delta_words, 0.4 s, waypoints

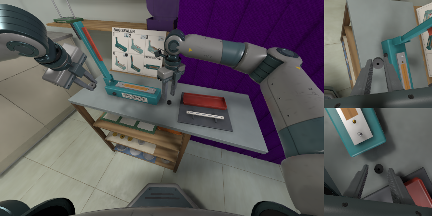R 36 386 451, -5 100 3, 77 2 64, 47. L -310 280 397, -9 85 52, 32 -47 82, 26. Base. Camera 449, 0 74 68, 100 0 0

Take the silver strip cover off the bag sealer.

R left 72 up 70 away 25 tipaway 13 ccw 20 tipleft 18 open 3 L right 0 tipaway 0 close 26
